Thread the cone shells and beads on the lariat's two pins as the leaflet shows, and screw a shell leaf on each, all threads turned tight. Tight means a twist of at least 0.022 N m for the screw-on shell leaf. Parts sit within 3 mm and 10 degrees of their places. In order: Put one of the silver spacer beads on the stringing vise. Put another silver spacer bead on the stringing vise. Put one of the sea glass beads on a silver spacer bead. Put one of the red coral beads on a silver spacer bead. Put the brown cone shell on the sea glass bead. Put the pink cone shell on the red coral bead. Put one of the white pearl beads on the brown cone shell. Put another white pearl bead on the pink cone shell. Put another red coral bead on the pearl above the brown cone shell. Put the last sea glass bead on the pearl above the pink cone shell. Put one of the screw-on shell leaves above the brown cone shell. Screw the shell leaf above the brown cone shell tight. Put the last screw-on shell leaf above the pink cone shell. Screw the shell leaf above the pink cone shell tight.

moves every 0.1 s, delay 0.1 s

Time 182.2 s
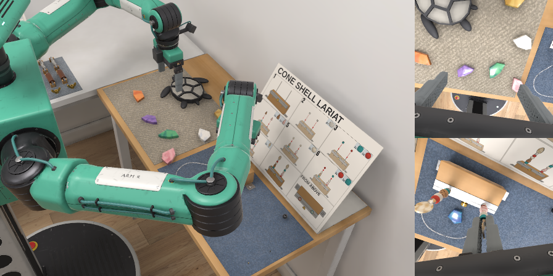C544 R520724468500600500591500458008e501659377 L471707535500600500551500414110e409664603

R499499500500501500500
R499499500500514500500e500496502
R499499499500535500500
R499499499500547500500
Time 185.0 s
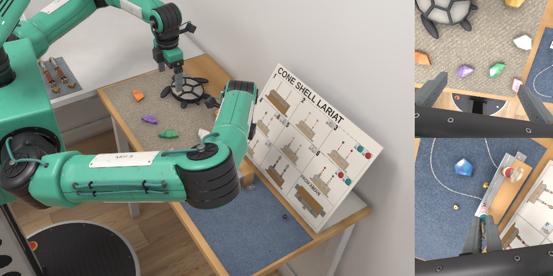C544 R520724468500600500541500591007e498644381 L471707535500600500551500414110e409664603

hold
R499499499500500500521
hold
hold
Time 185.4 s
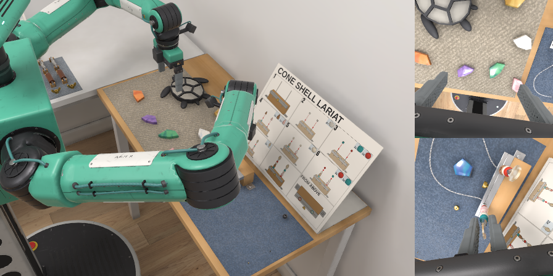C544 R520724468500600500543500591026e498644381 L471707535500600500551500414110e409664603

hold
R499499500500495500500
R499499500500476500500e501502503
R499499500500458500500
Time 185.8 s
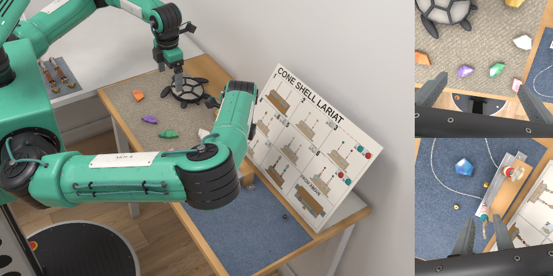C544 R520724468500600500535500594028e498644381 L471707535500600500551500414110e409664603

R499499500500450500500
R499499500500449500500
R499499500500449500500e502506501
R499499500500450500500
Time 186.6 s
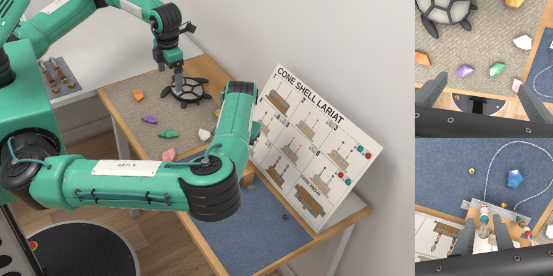C544 R520725468500600500411500545028e499650379 L471707535500600500551500414110e409664603

hold
hold
R499499500500500500472
hold
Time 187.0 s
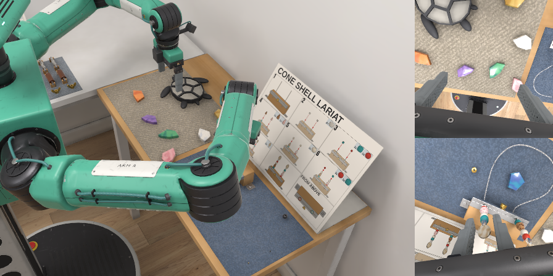C544 R520724468500600500409500542028e499651379 L471707535500600500551500414110e409664603

hold
hold
R500499500500503500500
R500499500500511500500e500496503
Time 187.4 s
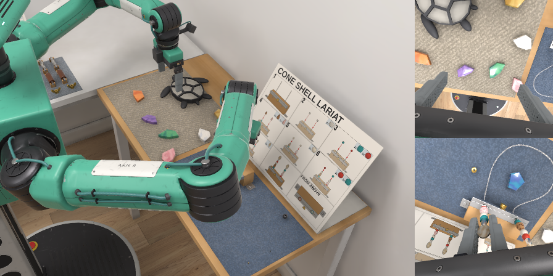C544 R520724468500600500409500542017e499651379 L471707535500600500551500414110e409664603

R500499500500519499500
R500499500500528499500
R500499500500533500500
R500499500500528500500
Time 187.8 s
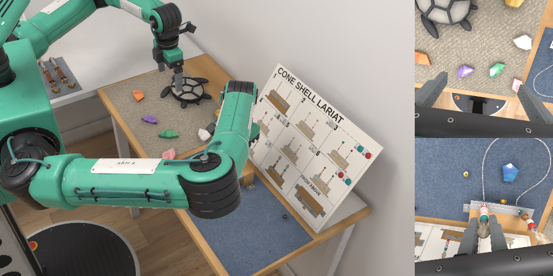C544 R520724468500600500429500570017e499649379 L471707535500600500551500414110e409664603

R500499500500522499500
R500499500500517499500
R500499499500512500500e500497503
R499499499500507500500
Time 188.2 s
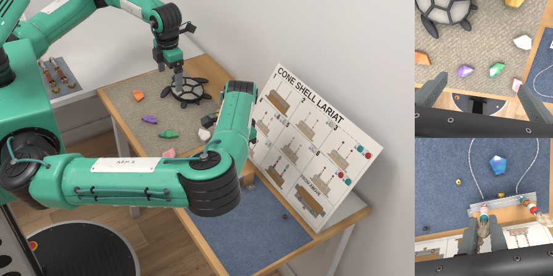C544 R520724468500600500454500589017e499648380 L471707535500600500551500414110e409664603

hold
hold
R499499499500500500517
hold
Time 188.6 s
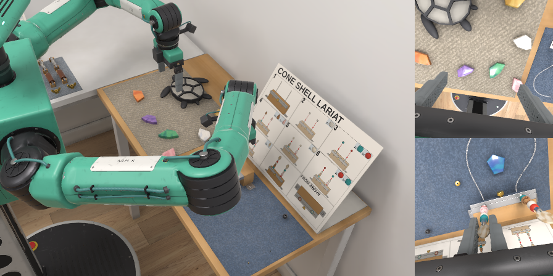C544 R520724468500600500457500590017e499647380 L471707535500600500551500414110e409664603

hold
R499499500
R499498500
R499492500
R499483500
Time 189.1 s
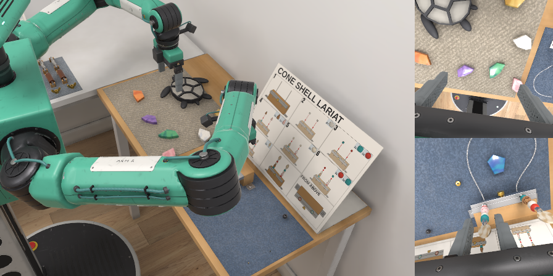C544 R520724468500600499457500590034e499647380 L471707535500600500551500414110e409664603

R498469500
R497458500
R495453501e493481500
R492454502500500500540e493481502
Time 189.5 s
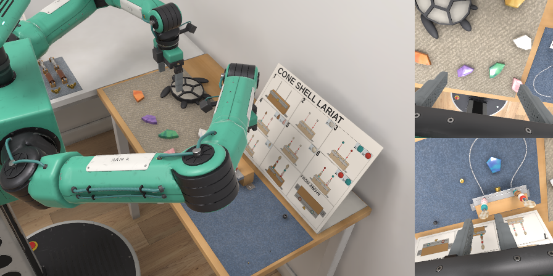C544 R520709468500600500457500590034e497643379 L471707535500600500551500414110e409664603

R489461503500500500540e494484503
R489472502500500500540e495487503
R490483502500500500540e498493503
R492490502
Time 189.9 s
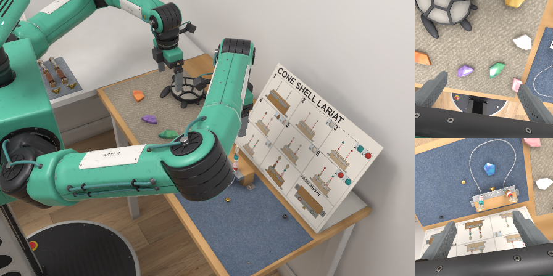C544 R516694469500600500457500590099e494635379 L471707535500600500551500414110e409664603

R495496501
hold
hold
hold
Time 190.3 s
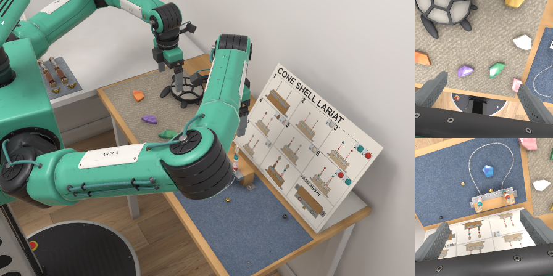C544 R514693470500600500457500590110e493634379 L471707535500600500551500414110e409664603

hold
hold
hold
hold
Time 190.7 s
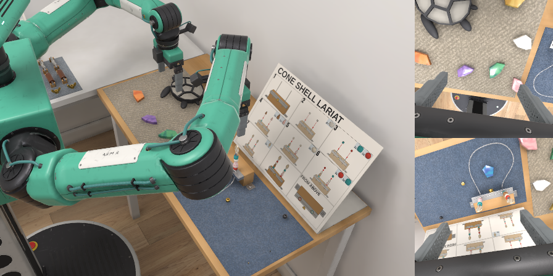C544 R514693470500600500457500590110e493634379 L471707535500600500551500414110e409664603

hold
hold
hold
hold
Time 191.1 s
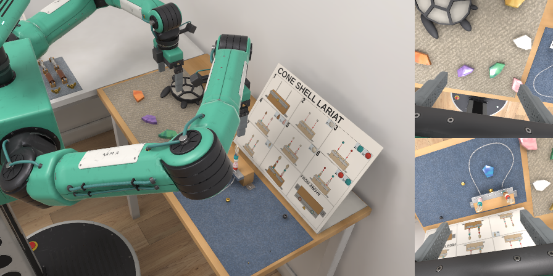C544 R514693470500600500457500590110e493634379 L471707535500600500551500414110e409664603

done
